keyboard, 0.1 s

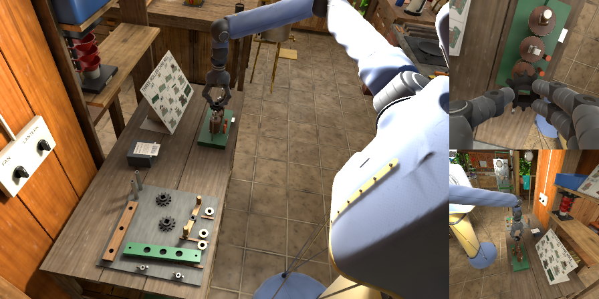R 24 872 1144, 1 100 -3, 100 -1 10, 24, tips 0 -25 176, 15 20 178, -15 22 178. Base. Camera 1116, 5 73 69, 100 -7 0

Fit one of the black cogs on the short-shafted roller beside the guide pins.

> f6 x15
